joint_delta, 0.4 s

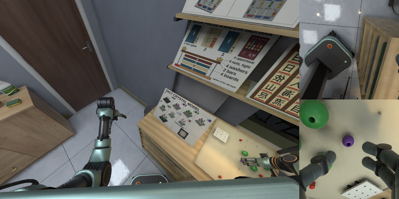R joints -35 64 58 112 -42 -152, 233 -672 838, 26 12 -96, -12 99 9, 35, tips 0 -27 146, 12 26 147, -12 26 146. L joints 13 -4 100 -4 -113 136, 474 213 966, 0 0 -100, 73 -68 0, 126, tips 0 75 145, 12 -74 147, -12 -74 147. Torso joints 861. Base. Camera 130 -6 1619, 66 -3 -76, -4 -100 0

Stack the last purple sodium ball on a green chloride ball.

R511491492486495500501t500500500i500500500m500500500 L500500501499500500500 B500500500
